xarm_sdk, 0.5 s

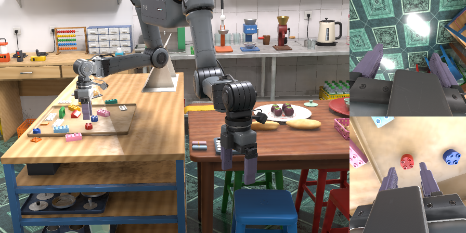R 324 -214 917, 0 -1 -100, -46 -89 1, 46. L 203 737 1000, 0 0 -100, 0 -100 0, 94. Base. Camera 852 1653 1527, -43 -85 -31, -89 46 -3
right.set_servo_cartesian([324.2, -214.5, 917.0, 179.4, -0.2, -27.2])
right.set_gripper_position(412)
left.set_servo_cartesian([203.4, 737.0, 999.7, -180.0, 0.0, 0.0])
left.set_gripper_position(850)
base.move(0.0, 0.0, 0.0)

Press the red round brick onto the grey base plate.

right.set_servo_cartesian([324.5, -211.2, 912.3, 179.7, -0.2, -27.2])
right.set_gripper_position(358)
left.set_servo_cartesian([203.2, 736.7, 999.6, -180.0, 0.0, 0.0])
